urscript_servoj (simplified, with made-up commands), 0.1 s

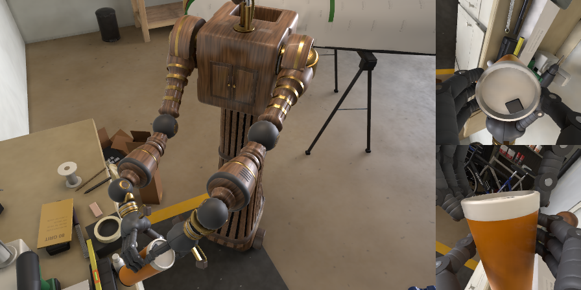R joints 47 -5 51 56 -54 -8, 800 -8 266, 60 74 -32, 75 -38 54, 71, tips 0 -48 144, 23 42 146, 0 41 147, -23 40 147. L joints 72 -7 26 -150 78 -27, 787 30 302, 28 -55 -79, 77 -37 53, 79, tips 0 48 144, 23 -41 146, 0 -48 146, -23 -43 145. Torso joints 921. Camera 1135 326 1165, -66 -25 -70, -36 93 1
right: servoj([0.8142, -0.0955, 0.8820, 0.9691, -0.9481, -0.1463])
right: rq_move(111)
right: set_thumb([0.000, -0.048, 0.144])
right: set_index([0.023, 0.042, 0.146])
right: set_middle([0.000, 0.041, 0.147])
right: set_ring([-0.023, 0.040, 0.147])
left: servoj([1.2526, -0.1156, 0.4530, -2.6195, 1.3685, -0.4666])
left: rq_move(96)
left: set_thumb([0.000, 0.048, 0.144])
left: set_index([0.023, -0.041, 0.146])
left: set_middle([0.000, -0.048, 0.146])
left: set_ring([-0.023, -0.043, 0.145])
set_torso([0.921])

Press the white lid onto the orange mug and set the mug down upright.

right: servoj([0.8182, -0.1069, 0.8959, 0.9776, -0.9548, -0.1295])
right: rq_move(142)
right: set_thumb([0.000, 0.004, 0.128])
right: set_index([0.023, 0.014, 0.141])
right: set_middle([0.000, 0.011, 0.140])
right: set_ring([-0.023, 0.010, 0.141])
left: servoj([1.2348, -0.1209, 0.4909, -2.6365, 1.3755, -0.4538])
left: rq_move(127)
left: set_thumb([0.000, -0.004, 0.128])
left: set_index([0.023, -0.011, 0.139])
left: set_middle([0.000, -0.018, 0.142])
left: set_ring([-0.023, -0.014, 0.140])
